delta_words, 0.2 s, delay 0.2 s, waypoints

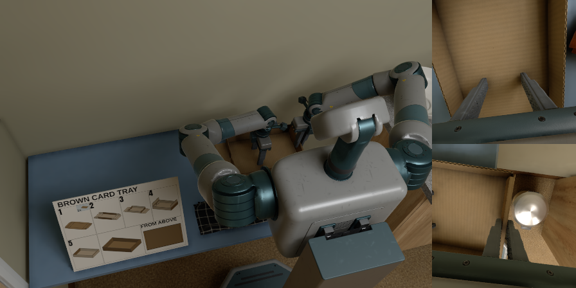R 415 1511 1070, -9 100 -2, 97 9 24, 12. L 235 1536 1023, 0 100 0, 24 0 -97, 70. Base. Camera 1550, 3 82 57, 100 -4 0

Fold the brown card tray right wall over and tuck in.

R right 3 down 2 away 1 tipright 3 close 9 L left 3 down 9 near 2 tipaway 0 open 1 B500500500
